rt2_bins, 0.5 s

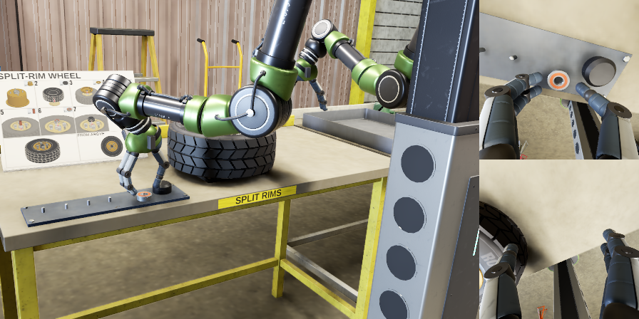R 554 -197 187, 1 -8 -100, -34 -94 7, 126, tips 0 -75 146, 12 74 147, -12 74 147. L 438 387 45, 0 0 -100, 14 -99 0, 52, tips 0 35 145, 12 -33 146, -12 -34 147. Base. Camera -568 777 436, 80 -53 -29, -54 -84 5

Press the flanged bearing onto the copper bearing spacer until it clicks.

0 128 128 128 128 128 128 0 128 128 128 128 128 128 128 128 128 128 128 111 128 130 128 184 128 120 128 128 133 128 128 135 128 128 128 128
